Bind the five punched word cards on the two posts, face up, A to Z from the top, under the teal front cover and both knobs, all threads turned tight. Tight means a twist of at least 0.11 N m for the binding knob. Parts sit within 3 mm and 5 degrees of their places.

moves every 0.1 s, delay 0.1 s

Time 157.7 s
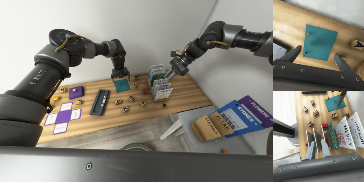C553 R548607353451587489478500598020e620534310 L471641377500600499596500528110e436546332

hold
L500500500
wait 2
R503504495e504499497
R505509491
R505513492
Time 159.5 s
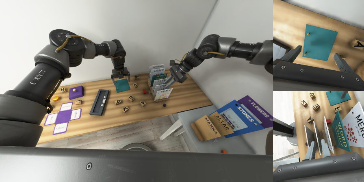C553 R550618350452587490479500598020e622540309 L471641377500600500596500528110e437546332

hold
hold
hold
R500492499 L500493500
R500478498499500500500 L500481499
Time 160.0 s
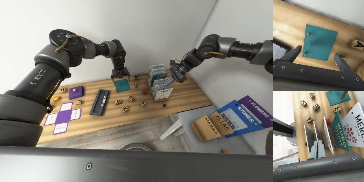C553 R550618350452587490479499598002e622540309 L471641377500600500596500528110e437546332

R500463498 L502468498501501500500
R500452498 L504460496503502500500e493469496
R500447499 L511461494506505500500e493468495
R500446500 L517467491509507499500e491470494
R499446501 L522473489510510499500e492476494
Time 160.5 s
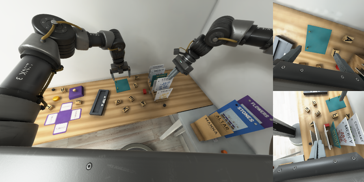C553 R550599350452587490479500598002e623529307 L473626376500600504597499524110e434534331

R499445501 L524475488511511499500e494478494
R497453502497502501500 L524476488512511499500
R494465505492506501500 L525477487512510498500
R490481509488509501500 L525477487511510499500
R489496512486511502500 L525477488511511499500
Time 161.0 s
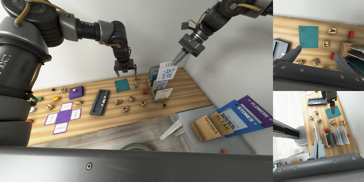C553 R549574351450586487483505598002e618516305 L485613370505597524600494505110e431523328

R488505512485512502500 L524477489511511499500
R489507511485512502500 L525477488511511499500
R488506511486511502500 L525476487512511499500
R488506511486511502500e481505512 L525476486512510498500
R488506512486512502500e482505511 L525475487512510498500
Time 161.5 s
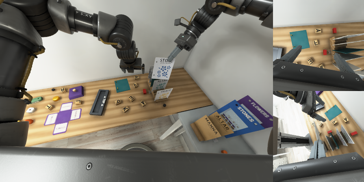C553 R543575357444579476502530595002e607518312 L498601363513590542599493484110e434514324

R488506512486512502500 L525476487511511499500
R488506512486512502500 L526476487511511499500
R486507514487512502500 L531473486511511497500
R482512514487513501500 L535471487512511495500e514483490
R479516512486514501500 L537474493512510493500e513488492
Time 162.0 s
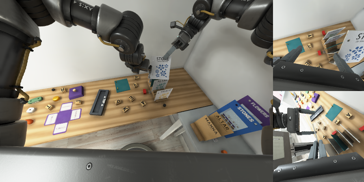C553 R539575363436569468518555581008e595520318 L509591356520581555594501465106e441506320

R478517510487513501500 L533484503509506492500
R487510512489512502500 L518506511
R493504510493508502500 L510515515501500497500
R497502505497504501500 L505513512
L502507506
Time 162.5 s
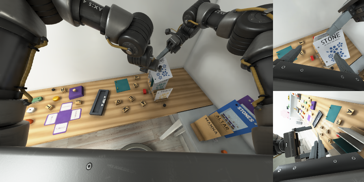C553 R532580368428560466531572563002e587529323 L521587358530573562589501455110e447506320

R500498498 L501502501
L501500500
hold
L500501501
hold
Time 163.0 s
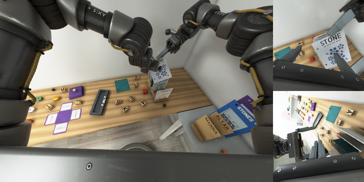C553 R532580369427560467531572562002e587529324 L522589360531572562590500455110e447509321

hold
hold
hold
L503499497499497497500
L506499495497493494500
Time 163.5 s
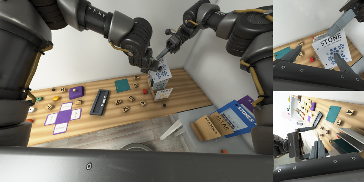C553 R532580369427560467531572562002e587529323 L522589360531572562590500455110e447509321

L509498492496490491500
L510498491495488490500
L511498491495487489500
L510499492495487489500
L512501493495488489500
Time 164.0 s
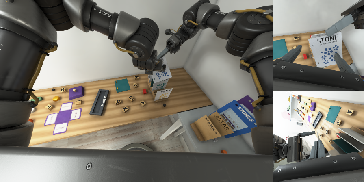C553 R532580369427560467531572562002e587529323 L526589356531572563595483473110e452510321

L512502494495488489500
L513503495495488489500
L512504495495488489500
L510503497496489491500
L508502497497491492500e511502498
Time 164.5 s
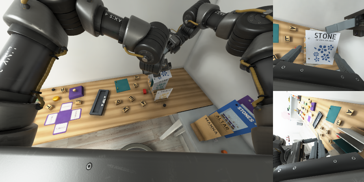C553 R532580369427560467531572562002e587529323 L533590353531571563593462496110e458513321

L505501498498495495500
hold
hold
L500500500
hold
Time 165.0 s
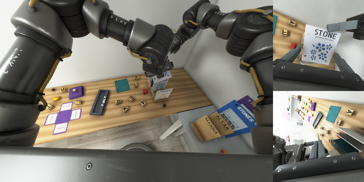C553 R532580369427560467531572562002e587529323 L535590352531571563589456505110e460513321

hold
L500501500
L501502501500500501500
L502503502
L502504503
L502504503
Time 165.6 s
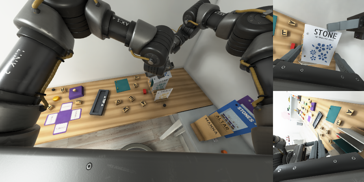C553 R532580369427560467531572562002e587529323 L536591353531571563590457505110e461514321

L501504503
L501502502
hold
L500500500
L500500500
hold
L500500500500499500492
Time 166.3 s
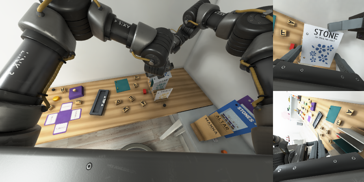C553 R532580369427560467531572562002e587529323 L536593354531571563590456505110e462516321

hold
L500499500500500500500
L500499500
R500500500500500500518
hold
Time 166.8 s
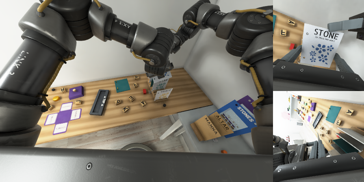C553 R532580369427560467531572562002e587529323 L536593354530571563590457506107e462516321

hold
hold
hold
hold
R501498501 L499501499
R510491505 L497509494498500501500
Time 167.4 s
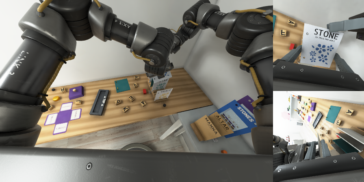C553 R532580369427560467531572562020e587529323 L536593354531571563590456506107e462516321

R520484509501499500500 L491517491495500502500
R522487510505496499500 L477522499491499504500
R516495508510492498500 L462522511488499505500
R508504507513489498500 L453523517486499506500
R504510505514489498500 L451523519485499506500e459511510
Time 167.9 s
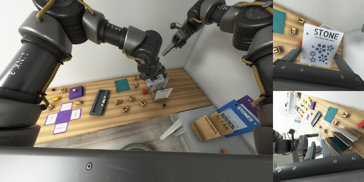C553 R540576373431564467527565571020e585524323 L525602355525581553592463512107e455520325

R503511504514489498500 L453522518486499506500e464510507
R504510503515489499500 L454521517486499507500e469510505
R504511502515489499500 L454521517486499507500e474510504
R503511503514489498500 L454521518486498507500
R502511504514489498500 L452521518486498507500
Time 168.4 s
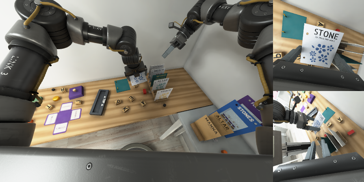C553 R542582375439574472512543589020e586522321 L500614364514594530595479521107e437525329

R501511504514489498500 L452520518486499506500
R503510504514489498500 L453520517486499506500
R503510504514489498500 L455521516487499507500
R503510504514489498500 L463528513489499506500
R503511504514489498500 L473534511492499504500
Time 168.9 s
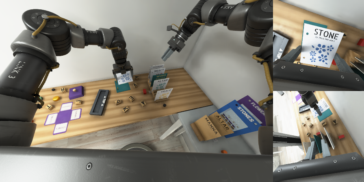C553 R543587377447582480494519598020e589519320 L476625373503600506596496527107e432533330

R503516504514489498500 L485538506495499502500
R502521503513490499500 L495537502499500501500
R501527501508494499500 L500528500
R501529500 L500518499
R500520500 L500508500
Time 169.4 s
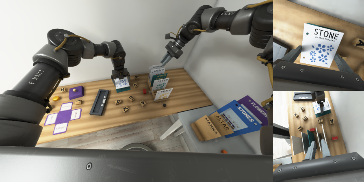C553 R544598378451587489479500598020e593520319 L471642375500600500596500527107e435546332

hold
R500500500 L500500500
hold
hold
hold
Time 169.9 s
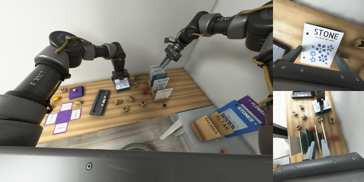C553 R544601379451587489479500598020e593523320 L471644376500600500596500527107e435547332

hold
R500501499 L500500500
R500503498 L500501499500499501500
R500504498500499501500 L500503499
R500504499 L500505500
R500504499 L501504501
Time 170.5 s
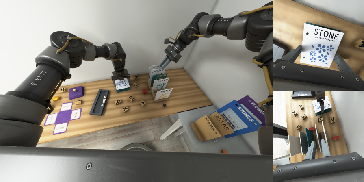C553 R544603378451587489478500598020e594524320 L471644375499600500596501528107e436548332

R499504499 L501503501
R500504499 L499503499
R500504499 L499503498
R500505500 L499503499
R500505500 L500503500
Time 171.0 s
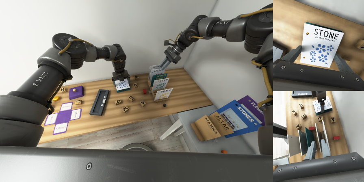C553 R544605378451586489478500598020e594525320 L471647375499600500596501528107e436549332

R500504500 L500504500
R500504500 L500504500
R500504500 L500505500
R500504500 L500505500
R500504500 L500505500
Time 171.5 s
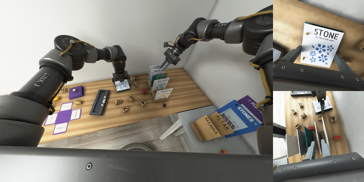C553 R544607378451586489478500598020e594527321 L471649375499600500596501528107e437551332

R500504499 L500505500
hold
hold
R500500500
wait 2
R500500500500500500480 L500500500500500500510
hold
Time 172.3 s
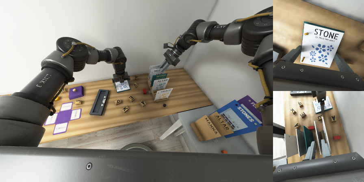C553 R544609378451586489478500598020e594528321 L471651375499600500596501528107e437552332

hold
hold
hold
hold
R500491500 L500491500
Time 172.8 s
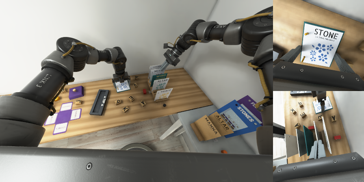C553 R544609378451586489478500598002e594528321 L471651375499600500596501528110e437552332

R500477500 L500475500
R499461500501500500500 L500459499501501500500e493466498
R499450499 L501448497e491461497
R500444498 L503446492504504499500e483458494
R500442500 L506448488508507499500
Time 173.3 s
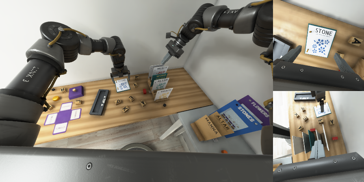C553 R544592378451586489478500598000e594520318 L471633375499600502596500527110e434541332

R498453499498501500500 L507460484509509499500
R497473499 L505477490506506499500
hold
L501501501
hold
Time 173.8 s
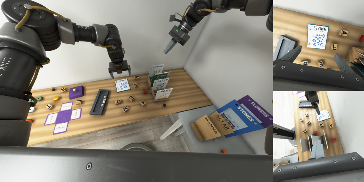C553 R544576378451586489479501598000e591509315 L474619370501599512598496517110e427527329

hold
hold
R509512496505499501518
R519525495509499502540
R527534493512498503500e550518488
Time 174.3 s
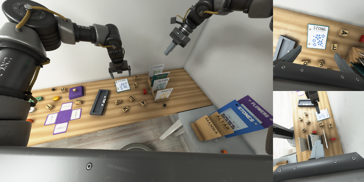C553 R546580377450586492478497598000e594510314 L474619370502599512598496517110e427527329

R529535492514498503540e551522486
R526532492513498503540
R519525494511498502540
R511516496507499501540
R505508498503500500532
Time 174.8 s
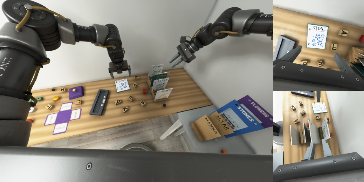C553 R558595373446584508476475594032e616519307 L474619370501599512598497517110e426527329

hold
hold
hold
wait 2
R500501500
R500503499500501500500
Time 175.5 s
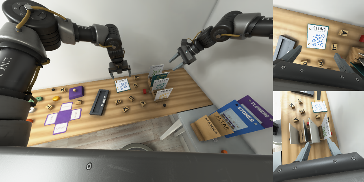C553 R559596373446584509476474593057e619520306 L474619370501599512598496517110e426527328

R500505499499502500500
R500506499499502500500
R499506499
R498505499500501500500
R498505499
